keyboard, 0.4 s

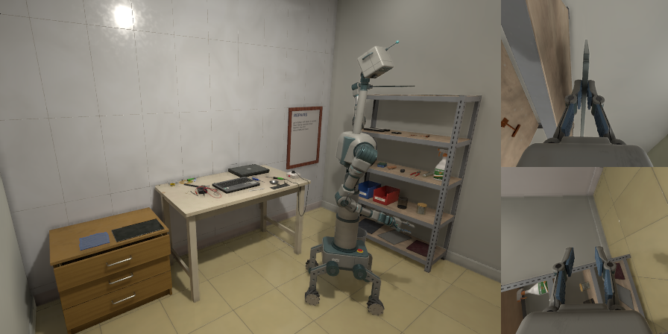R 1104 916 1712, 94 32 -11, -32 95 2, 36. L 1112 -37 2651, 82 -2 58, -1 -100 -1, 8. Base. Camera 1532, 0 27 96, 100 0 0

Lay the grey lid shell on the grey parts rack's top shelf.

L> a1 f32 s1 x7
